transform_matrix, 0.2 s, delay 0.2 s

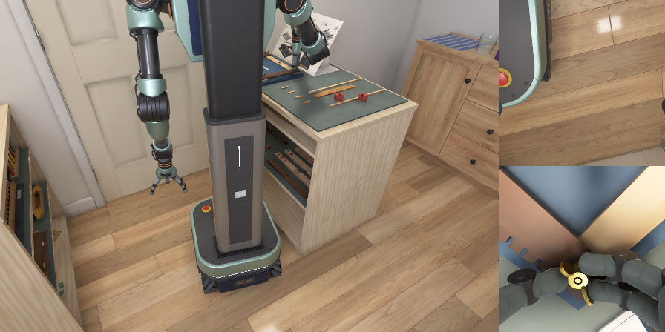R 493 -469 844, 0 0 -100, 87 -49 0, 11, tips 0 -19 129, 12 6 130, -12 12 131. L 81 286 489, -1 6 -100, 3 100 6, 126, tips 0 75 145, 12 -74 147, -12 -74 147. Base. Camera -1035 195 1480, 75 -20 -62, -26 -97 0
right matrix: 0.487 0.873 0.000 0.493 0.873 -0.487 0.003 -0.469 0.003 -0.001 -1.000 0.844; gripper: 0.011; thumb: 0.000 -0.019 0.129; index: 0.012 0.006 0.130; middle: -0.012 0.012 0.131
left matrix: -1.000 0.027 -0.005 0.081 0.027 0.998 0.061 0.286 0.007 0.061 -0.998 0.489; gripper: 0.126; thumb: 0.000 0.075 0.145; index: 0.012 -0.074 0.147; middle: -0.012 -0.074 0.147
base: 0.000 0.000 0.000

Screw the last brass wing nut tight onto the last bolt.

right matrix: 0.970 0.241 0.000 0.491 0.241 -0.970 0.003 -0.469 0.001 -0.003 -1.000 0.843; gripper: 0.000; thumb: 0.000 -0.011 0.126; index: 0.012 0.004 0.128; middle: -0.012 0.004 0.128
left matrix: -1.000 0.027 -0.004 0.080 0.026 0.998 0.061 0.286 0.006 0.061 -0.998 0.489
